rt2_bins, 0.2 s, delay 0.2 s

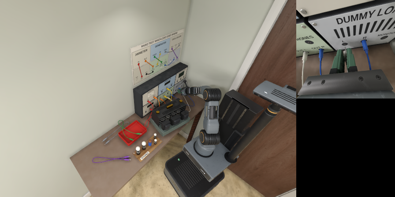R -129 -548 77, 18 -82 -54, -98 -21 0, 11. Base. Camera 758 255 1039, -39 -62 -68, -85 52 1

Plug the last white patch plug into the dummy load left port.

0 128 126 128 128 128 128 255 128 128 128
